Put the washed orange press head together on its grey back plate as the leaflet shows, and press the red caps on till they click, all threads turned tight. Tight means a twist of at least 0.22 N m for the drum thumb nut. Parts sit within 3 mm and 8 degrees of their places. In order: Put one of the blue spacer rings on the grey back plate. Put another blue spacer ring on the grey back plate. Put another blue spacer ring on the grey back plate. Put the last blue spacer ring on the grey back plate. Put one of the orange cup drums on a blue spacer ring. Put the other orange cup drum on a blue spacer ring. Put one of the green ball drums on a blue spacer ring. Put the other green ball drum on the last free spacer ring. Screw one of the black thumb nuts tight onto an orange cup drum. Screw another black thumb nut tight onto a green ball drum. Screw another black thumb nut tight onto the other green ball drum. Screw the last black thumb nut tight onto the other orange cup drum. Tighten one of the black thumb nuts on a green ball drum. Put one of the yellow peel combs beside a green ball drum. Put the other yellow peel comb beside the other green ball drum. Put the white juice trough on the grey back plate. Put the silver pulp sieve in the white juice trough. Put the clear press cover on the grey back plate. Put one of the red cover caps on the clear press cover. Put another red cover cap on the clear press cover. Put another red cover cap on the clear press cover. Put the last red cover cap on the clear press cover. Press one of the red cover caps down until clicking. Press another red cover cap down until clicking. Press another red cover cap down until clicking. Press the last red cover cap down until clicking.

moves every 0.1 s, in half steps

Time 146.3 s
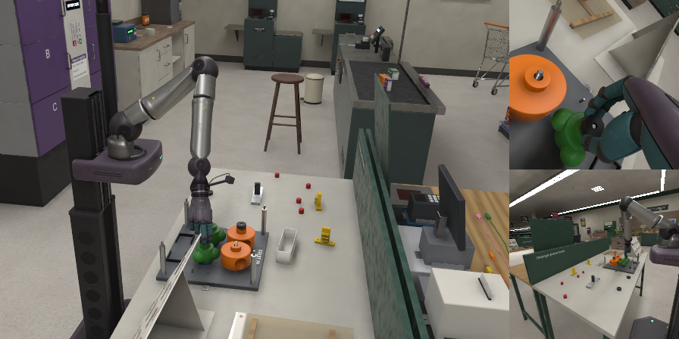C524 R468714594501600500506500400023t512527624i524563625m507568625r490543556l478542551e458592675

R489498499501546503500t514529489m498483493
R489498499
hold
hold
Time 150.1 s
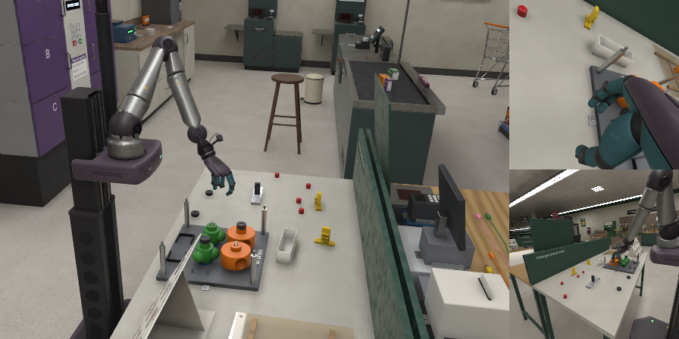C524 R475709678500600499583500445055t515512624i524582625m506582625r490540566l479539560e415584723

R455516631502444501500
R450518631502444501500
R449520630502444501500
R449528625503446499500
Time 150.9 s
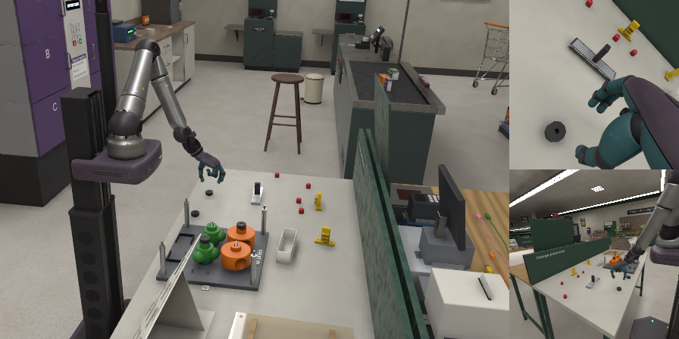C524 R460720720500600500600500501055t515512624i524582625m506582625r490540566l479539560e397590735

R484564532
R494546510
R499524502502498501500
hold
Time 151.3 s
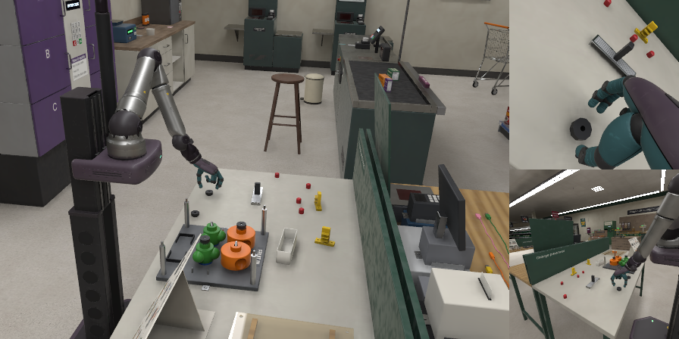C524 R459729724500600500600500505055t515512624i524582625m506582625r490540566l479539560e397599741

hold
hold
R499512497t500504500i500496500m500497500e496520511
R499526497t500505500i500495500m500495500e501534519
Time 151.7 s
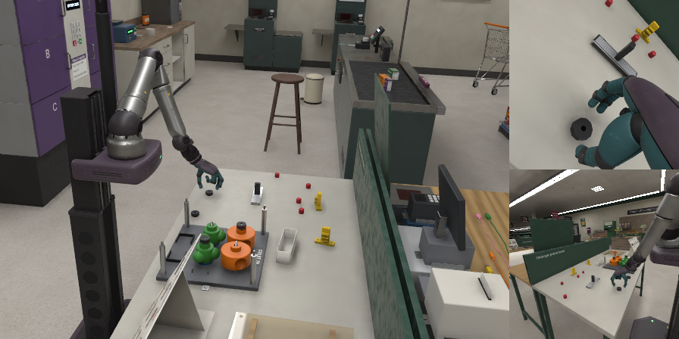C524 R459729724500600500600500506053t515513624i524581625m506581625r490540566l479539560e398599741

R499536497t500505500i500495500m500495500e506542522
R499534497t500504500i500495500m500495500
R499524497t500504500i500495500m500495500
Ri500495500m500495500
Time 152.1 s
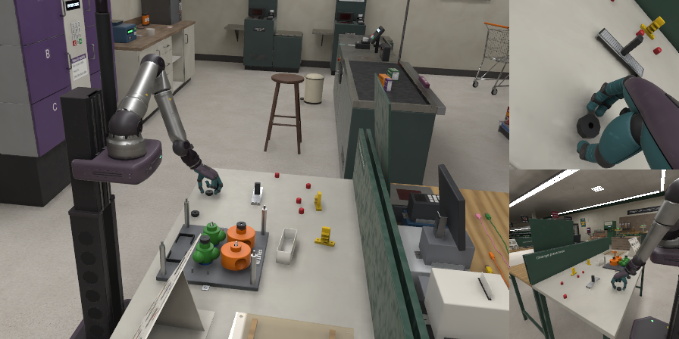C524 R459735724500600500600500506042t515518624i524575625m506575625r490540566l479539560e399606744

Rt500504500i500495500m500495500
Rt500504500i500495500m500495500
Rt500504500i500495500m500495500
Rt500504500i500495500m500495500
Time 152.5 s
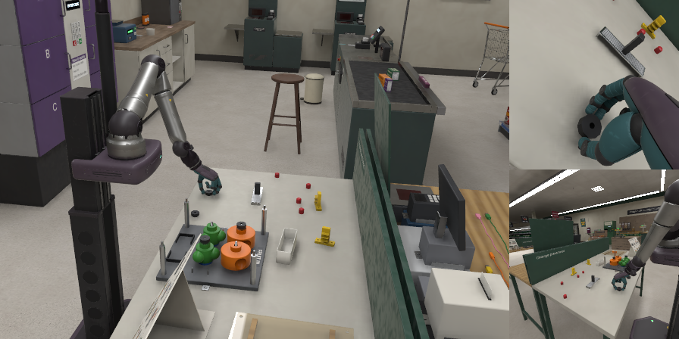C524 R459736724500600500600500506030t515523624i524568625m506568625r490540566l479539560e400606744

Rt500504500i500495500m500495500
Rt500499500i500497500m500501500
Rt501507499i499497499m500497499r500500499l500500499
Rt502516496i499494498m500494497r500500497l500500497
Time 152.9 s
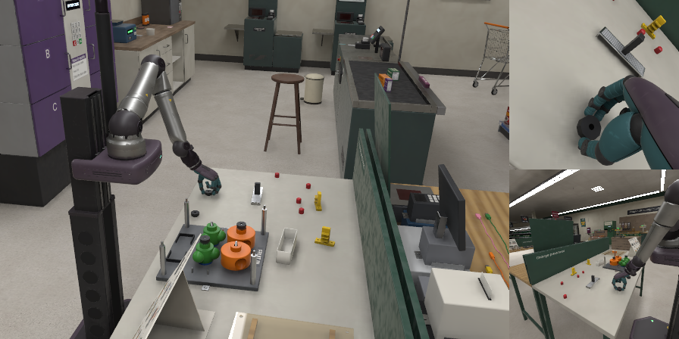C524 R459736724500600500600500506028t515522624i524565626m506566625r490540566l479539560e400606744

R499492497t502519496i499493498m499492497l501500497
R499476497r500500497
R504454489i499491497m500491497r500500497l501501497
R512434475t501517495i498490497m500491497
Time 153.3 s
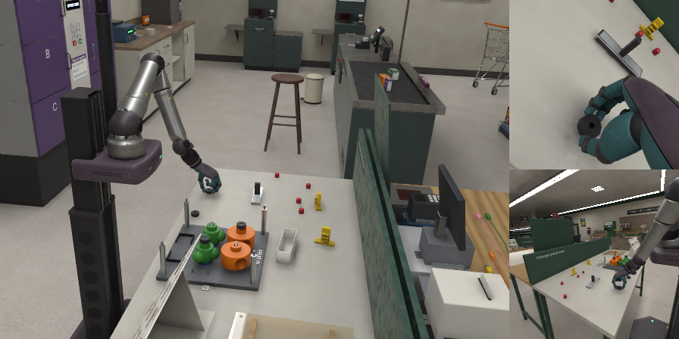C524 R459734724500600500600500506025t515525624i524566626m506565625r490540563l479539557e399603742

R525426448t501518495r500500497l500500498
R540428422r500500497l500500498
R553438399t502519495i499490497l500500498
R561448385r500501498l500501498
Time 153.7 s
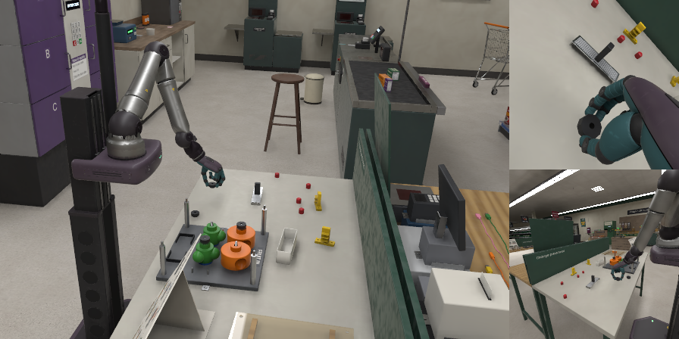C524 R465721713500600500600500506025t514525624i524565625m506565625r490539559l479540553e408590732

R563458377m500491497r500501498e605456413
R561464374t502520495i498489497l500501499
R554468370
R544468366501496498500r499501499l500501499
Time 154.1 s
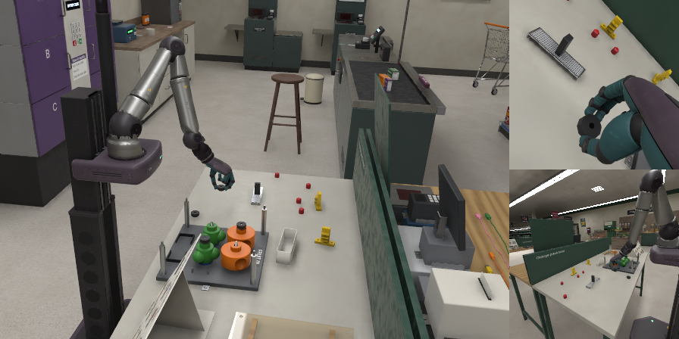C524 R475714692500600500600500506025t514525624i524565625m506565625r490540557l478541552e426582715

R533470362501486498500e579474382
R522468361500472500500e571476372
R511468361500458500500r500502499e562482367
R498468358500452500500e551488370
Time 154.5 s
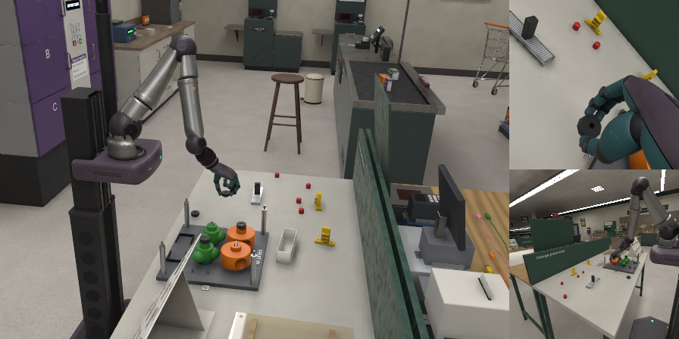C524 R480710672500600500599500516025t515525624i524565625m506565625r490541556l478542551e438578694

R484470359500450500500e545498381
R472472360500450500500e539506391
R465474360500450500500e542516399
R462480361499450502500
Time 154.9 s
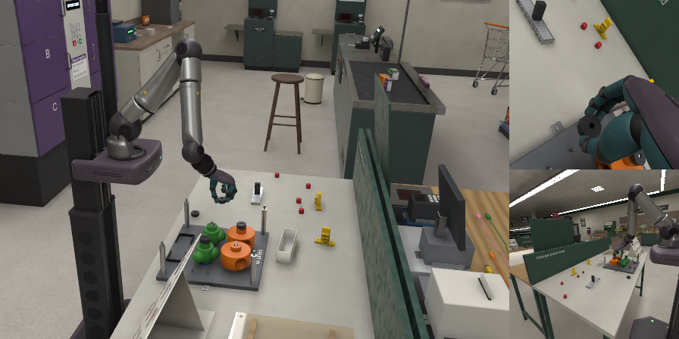C524 R478704648501600500590499543025t515525624i524565625m506565625r490543556l478542551e446579675

R462490370499454502500
R464504385501462503500
R472520412502472501500
R482534446
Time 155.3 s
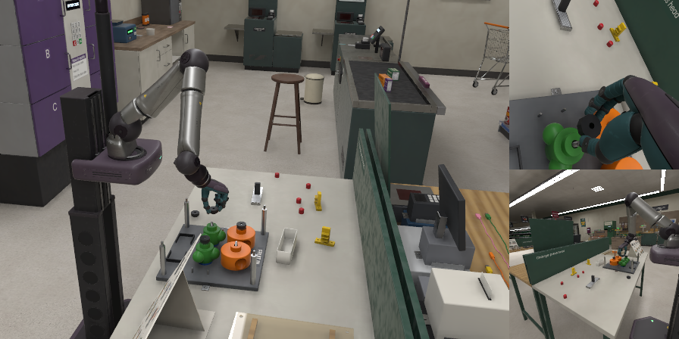C524 R471704625500600500575500566025t514525624i524565625m506565625r490543556l478542551e453585659

R492534474
R497522494
hold
hold
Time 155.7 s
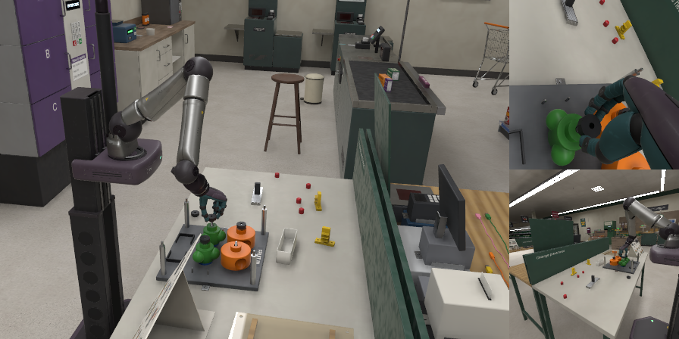C524 R471708622500600500573500568025t514525624i524565625m506565625r490543556l478542551e456589655

hold
hold
R500502500499500502500
R502506501
R500512500
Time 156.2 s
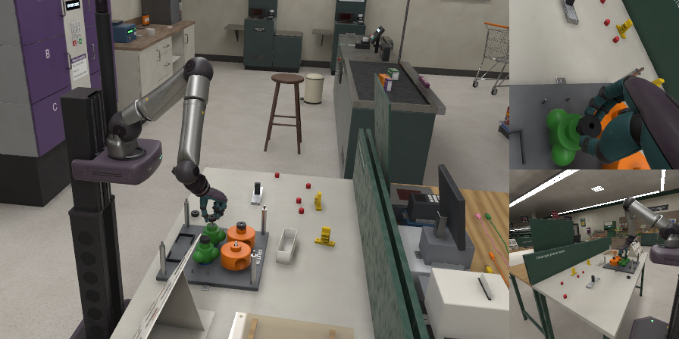C524 R471709622499600500573501568025t514525624i524565625m506565625r490543556l478542551e456590655

R500516500
R498516499
R498516499500508500500
R498510499500546500500
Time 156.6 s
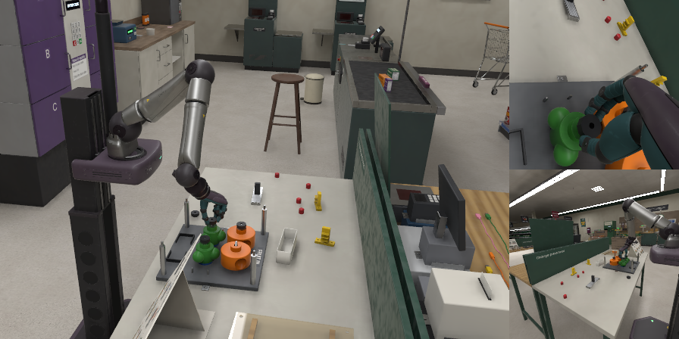C524 R471712622499600500574501568025t515525624i524565625m506565625r490543556l478542551e457591655

R498506499500590500500
R499500497500624500500e479468545
R499500497500638500500
R498500499500642500500
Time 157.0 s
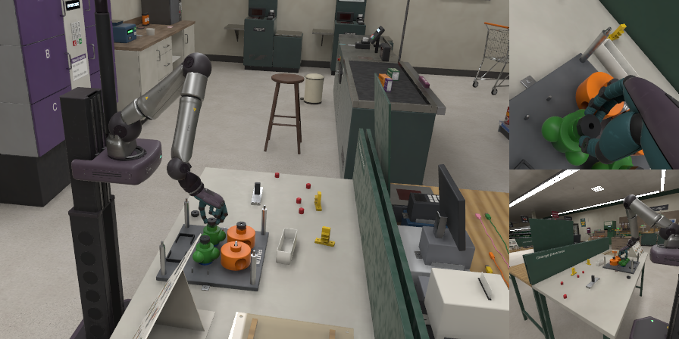C524 R471712622499600501600501504025t515524625i524564625m506564625r490543556l478542551e454587660

R497500498500642500500e479478601
R497500498500642500500
R495500497500642500500
R495500497498642499500
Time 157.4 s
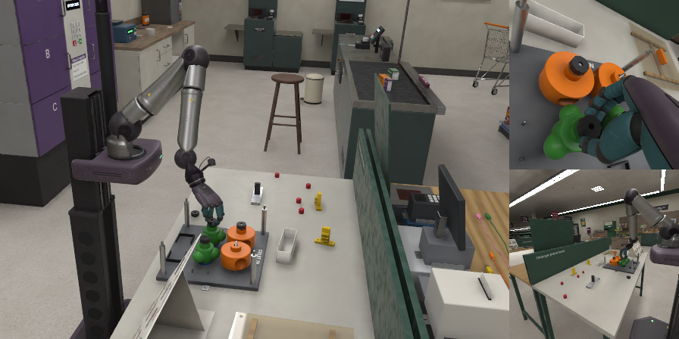C524 R471712621500600502571501429025t514524625i524564625m506564625r490543556l478542551e451584678

R496502500498636499500
R496500502500598500500
hold
R497502501500518500500t504521494i499490497
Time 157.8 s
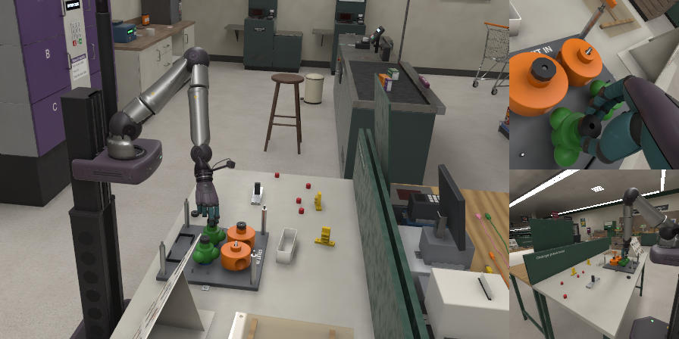C524 R471712621501600501527501404025t513525624i524565625m506565625r490543556l478542551e449588696

hold
hold
hold
Rt502510498i499495499m500496499
R498500499500498500500t500499500i500499500m500499500
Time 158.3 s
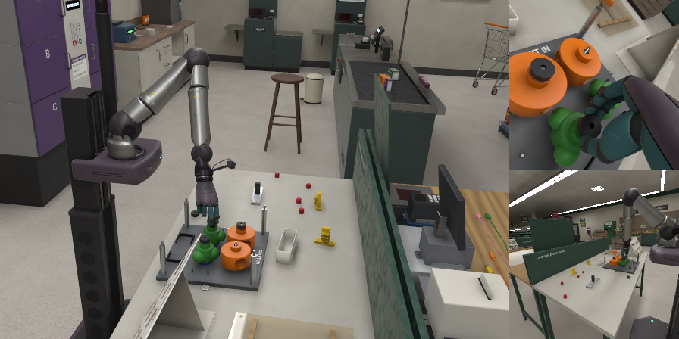C524 R471712621501600501525501403025t514525624i525565626m506565625r490543556l478542551e449589697

R499500497t500498500i500502500m500502500
R503500495499496502500t500496500i500504500m500504500
R521500496499482502500t501494500i499508500m500508500r500499502l500499501
R541500493497464501500m500507500r500497503l501497503
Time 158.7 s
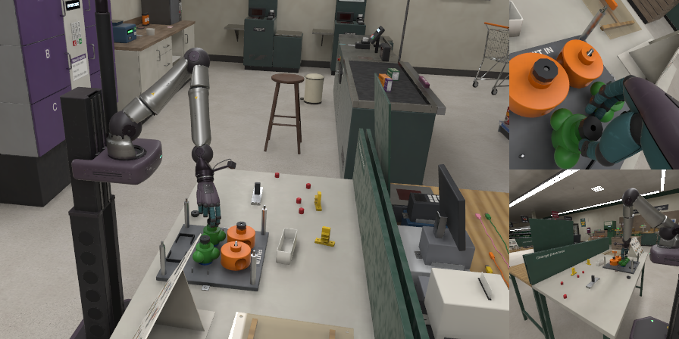C524 R472712621500600500531500405037t514519625i524571626m506572626r490542557l478541551e449589697

R552498486498450499500i499504500m500504500r500498506l501498505
R547498474500444500500t501500500r500499504e514482418
R532498465501442498500t501502500l500500502
R517498459501442498500t500504500r500500502l500500502
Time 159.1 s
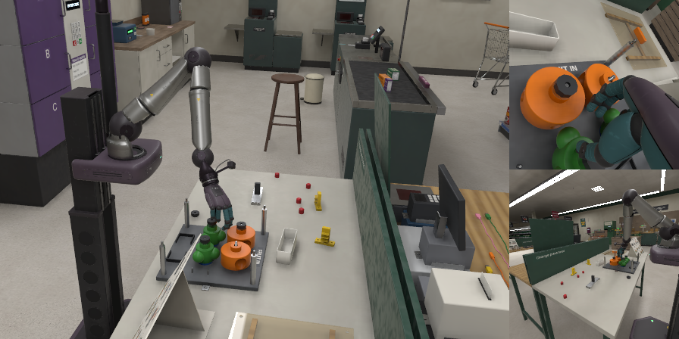C524 R480712617500600500559500420041t517518625i524574626m506574625r490540561l478539556e451587685

R494500462501442498500t499504500r500500502
R476498470500442500500r500500502
R460500489500442500500r500500502l501500502
R457500507500442500500t495498500r500500502
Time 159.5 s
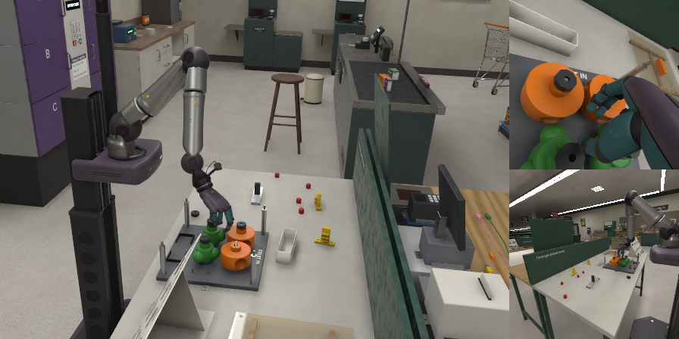C524 R479712613500600499580500440033t517526624i524574626m506574625r490540564l479539558e451583669

R459502527502442501500t495495500r500500502
R465502540502442501500t497492500l500500501
R477502549502442501500t500491501r500500501
R490500554501442498500t503492501e501502489
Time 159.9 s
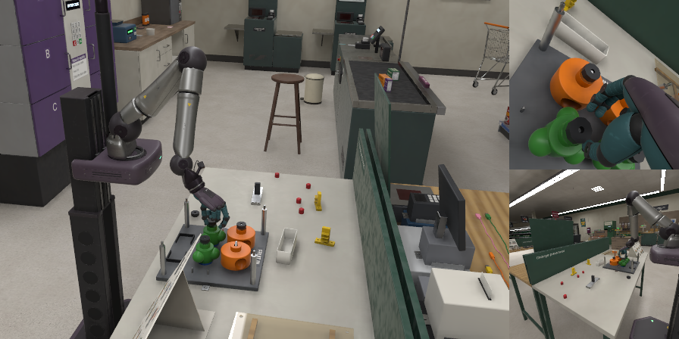C524 R473712619499600500597500475039t509520624i524574626m506574625r490540566l479539559e450582662

R509500553501442498500t505495501e503504495
R521500549501442498500t507498501e504506498
R533500539502442501500t507502500e506506494
R539500529500442500500t506506500
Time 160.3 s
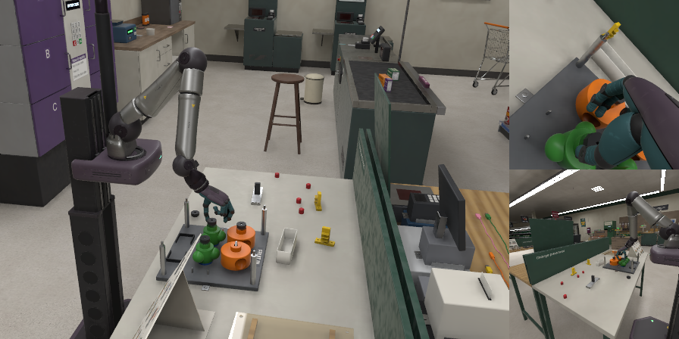C524 R475713626500600500600500505047t514512625i524574626m506574625r490540566l479539559e450583661

R542500510500442500500t504508499
R537500491501442498500t501509499
R520498472500442500500t498508499
R500498463500444500500t496506500
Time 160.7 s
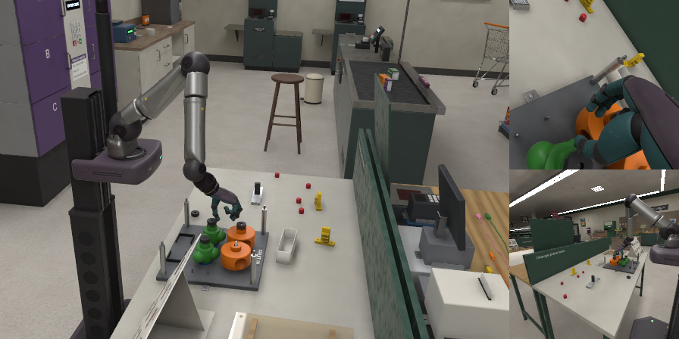C524 R482712627500600500591500542035t521524624i524574626m506574625r490540566l479539559e453586657

R478500462500444500500t494502500
R462500469500444500500t494498501
R451502481500442500500t495493501
R446502494502442501500t498489502
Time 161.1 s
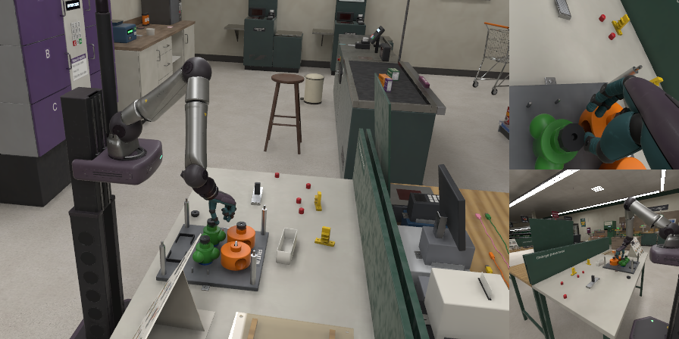C524 R477712622500600500571500570030t510529623i524574626m506574625r490540566l479539559e455589651

R445502508502442501500t501488502
R447502525502442501500t505489502
R458500538500442500500t508494501
R470500545500444500500t508499500
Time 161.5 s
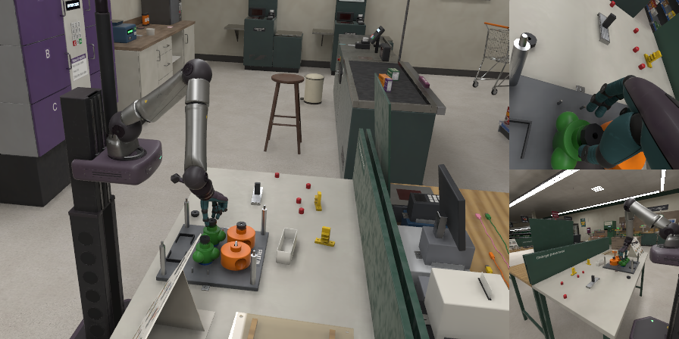C524 R469713626500600500543500590046t512513625i524574626m506574625r490540566l479539559e455590650

R487500548500444500500t507503500
R501500547500444500500t505506500
R517500535499442502500t502507499
R528500520500442500500t499507499
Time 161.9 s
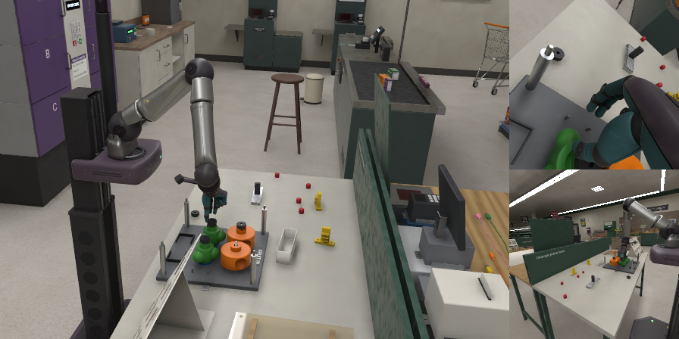C524 R469713634500600500511500599041t522518625i524574626m506574625r490540566l479539559e457591655

R533500496500442500500t496507499
R527500474500442500500t493503500
R515502458500442500500t492499500
R501502450500442500500t493494501
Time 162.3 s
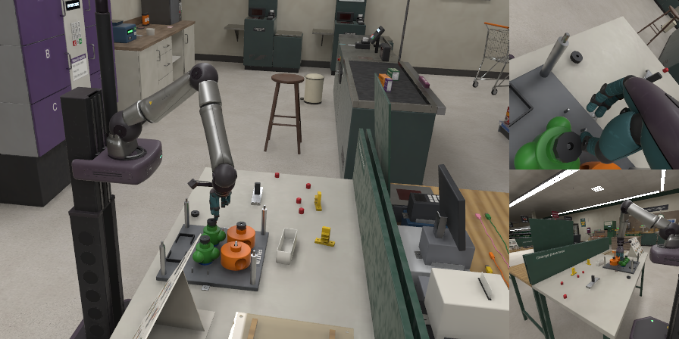C524 R473713631500600500477500597029t514529623i524574626m506574625r490540566l479539559e460595657

R483502449500442500500t496491501
R471500451498442499500t499489502
R458500460498442499500t503491502
R450500471500444500500t506494501
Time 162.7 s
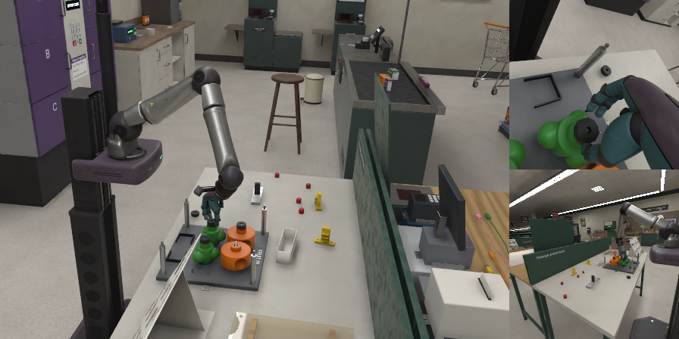C524 R469713623500600500445500584042t509516625i524574626m506574625r490540566l479539559e462597656

R445500487500444500500t507498501
R446500501500444500500t507502500
R453500517500442500500t506505500e497490554
R465500528499442502500t504508499e502500577
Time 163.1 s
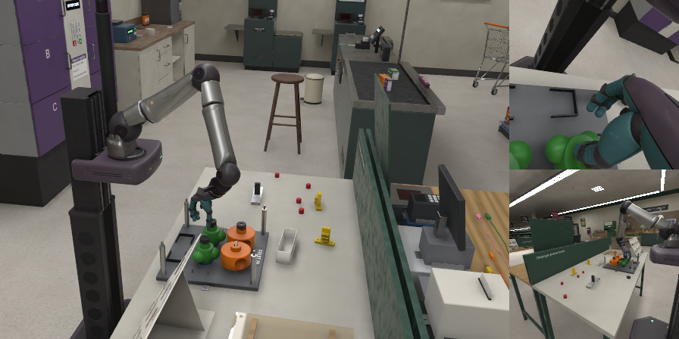C524 R461713623500600501421500561046t518513625i524574626m506574625r490540566l479539559e461596661

R487500534499442502500t501509499e508516599
R508500534499442502500t498509499e509528609
R527500522500442500500t494506500e511540605
R540502507500442500500t492501500e513548595
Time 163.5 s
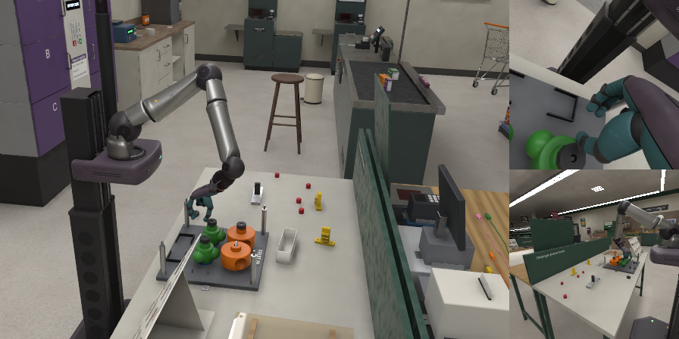C524 R461713628499600500405499531030t520528623i524574626m506574625r490540566l479539559e462599677

R545502486500442500500t492496501e514558584
R544502472501442498500t494491501e512558571
R541502464499446497500t498489502e511558557
R537500464499454497500t501489501e508548542
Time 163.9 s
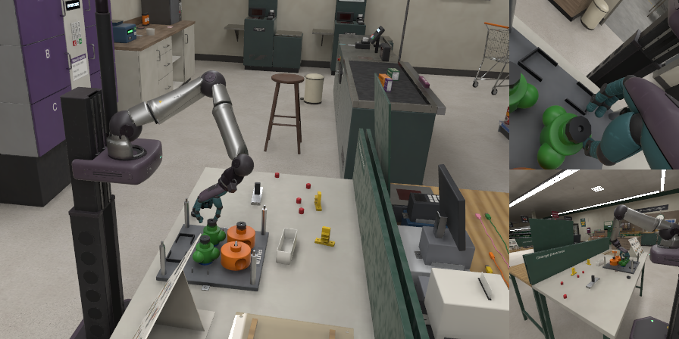C524 R468713624500600501400500499036t509522624i524574626m506574625r490540566l479539559e465608690

R525500473498470499500t504492501e506534526
R512498486t504496500
Rt503501500
Rt502503500
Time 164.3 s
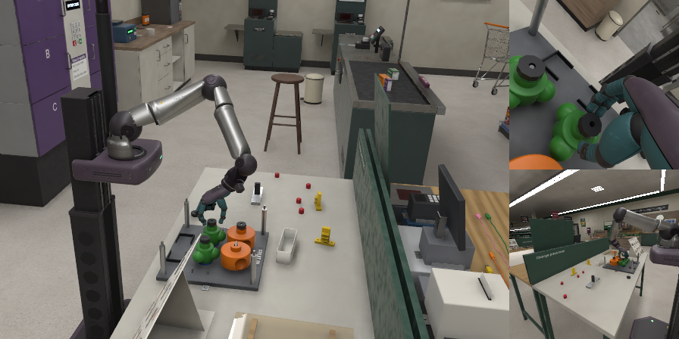C524 R471713622500600500401500489040t515519624i524574626m506574625r490540566l479539559e465612693

R498500499
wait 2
Rt500505500i500494500m500495500
R497498498500498500500
R497498498500500500500t500505500i500494500m500495500
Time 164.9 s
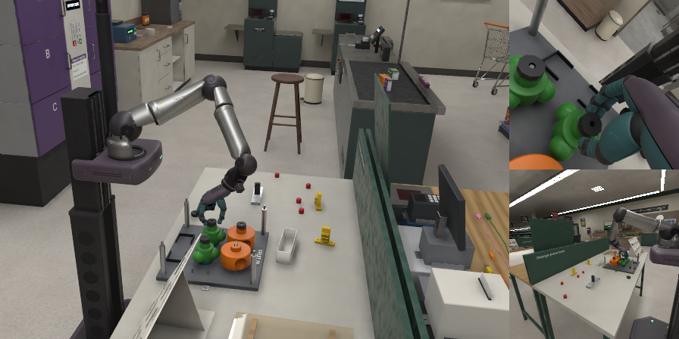C524 R471713622500600500401500489031t515523624i524569626m506570625r490540566l479539559e465612693

Rt500504500i500493500m500495500
Rt500499500i500498500m500495500
R498500499500506500500t500501499i500497499m500499499
R498500499501546498500t501512497i499493498m500495498r500500499l500500499
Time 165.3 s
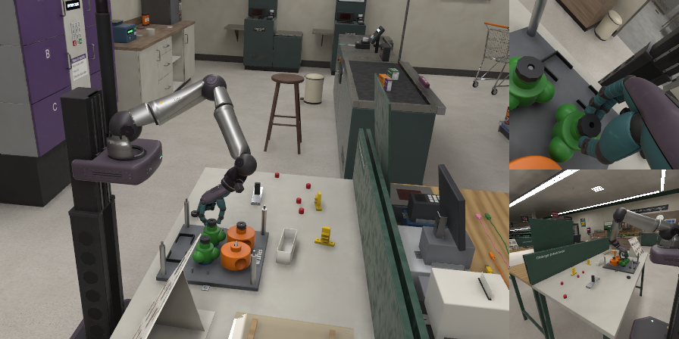C524 R471713622500600500400500491028t515524624i524567626m507567626r490540566l479539559e465612693

R498500499501590498500t502523494i498488497m499491496r500500497l501500497
R498500496500626500500t503529491i498484495m499487495
R497500498500638500500r500500497l501501497
R497500498500640500500t504528490i498483494m500487495r500500497l501500497
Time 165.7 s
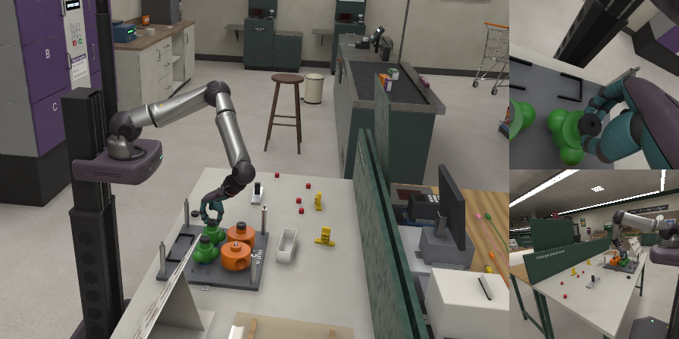C524 R471713622500600499418500557024t513527624i525566626m506566625r490540562l479539556e469614680

R497498498501640498500t505528490i497484495l500500498
R497498498501642498500r500500497l500500498
R497500498501642498500
R497500501501642498500t506528490r500501497l500501498
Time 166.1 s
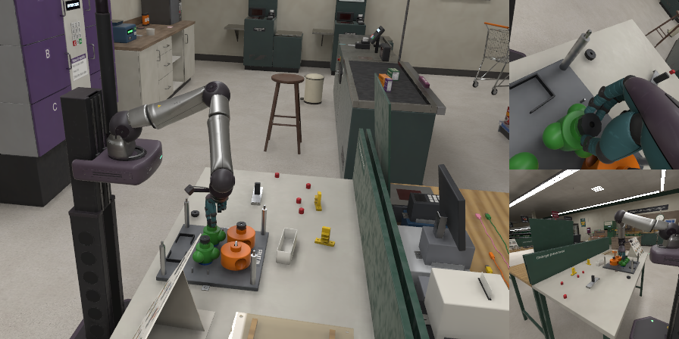C524 R471713622500600499487501599024t513527624i524566626m506566625r490540559l479539554e470612667

R497500501501642498500e487470470
R497500501501642498500
R497500501501642498500r499501498l500501499
R497500501500640500500
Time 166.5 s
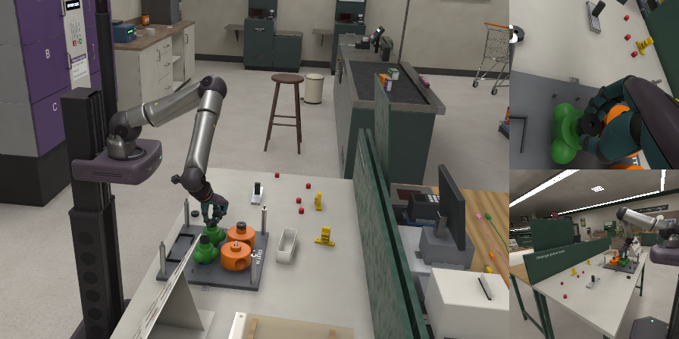C524 R471713621500600500556500583024t515527624i524566626m506565625r490541557l479540552e467606663

R497500501500640500500e477456540
R499500502500640500500
R499500502498642499500m499489496r500502499l500501499
R499500502498642499500e461458595
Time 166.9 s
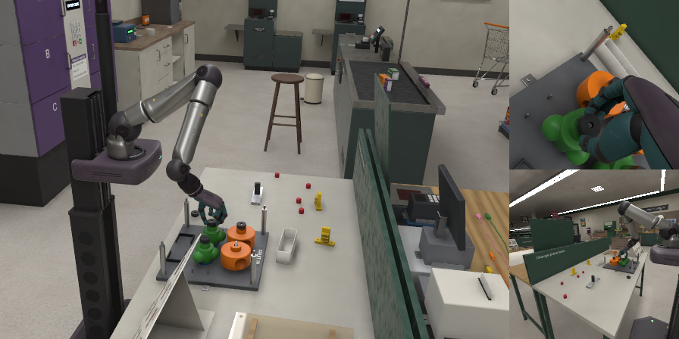C524 R471713621500600500600500505024t515526624i524565626m506564625r490543556l478542551e463599671

R497498501498642499500
R497498501500640500500e450468619
R499500502500640500500
R500500500497642501500
